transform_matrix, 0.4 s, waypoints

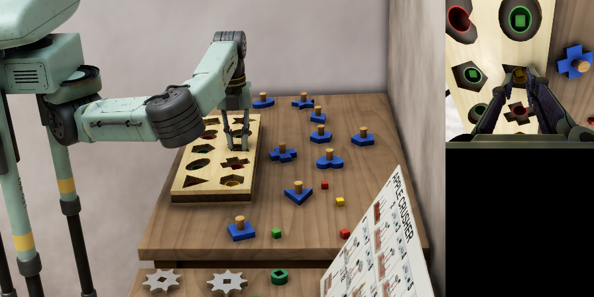R 570 148 58, 0 0 -100, 100 5 0, 23. Base. Camera 830 -1421 751, -17 90 -41, 99 15 -8
matrix: -0.052 0.999 0.003 0.570 0.999 0.052 0.000 0.148 0.000 0.003 -1.000 0.058; gripper: 0.023
base: 0.000 0.000 0.000

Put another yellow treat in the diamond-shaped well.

matrix: -0.192 0.950 0.245 0.602 0.981 0.187 0.046 0.157 -0.002 0.250 -0.968 0.065; gripper: 0.066
